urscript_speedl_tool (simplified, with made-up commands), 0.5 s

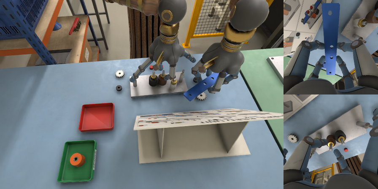R 81 538 446, 0 100 0, -35 0 94, 37, tips 0 -28 178, 146 0 157, 0 29 179, -146 0 158. L 264 520 381, 0 100 0, -99 0 16, 55, tips 0 38 179, 37 -1 178, 1 -37 179, -37 1 178. Base. Camera 630, -3 85 52, 100 3 0

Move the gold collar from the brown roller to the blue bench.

right: speedl(in_tool([0.000, 0.001, 0.029, 0.00, 0.00, 0.00]), a=5)
right: rq_move(219)
right: set_thumb([0.000, 0.009, 0.001])
right: set_index([0.000, 0.000, 0.000])
right: set_middle([0.000, -0.012, 0.001])
right: set_ring([0.000, 0.000, 0.000])
left: speedl(in_tool([0.000, 0.000, 0.000, 0.00, 0.00, 0.00]), a=5)
left: rq_move(203)
left: set_thumb([0.000, 0.000, 0.000])
left: set_index([0.000, 0.000, 0.000])
left: set_middle([0.000, 0.000, 0.000])
left: set_ring([0.000, 0.000, 0.000])
set_base([0.000, 0.000, 0.000])
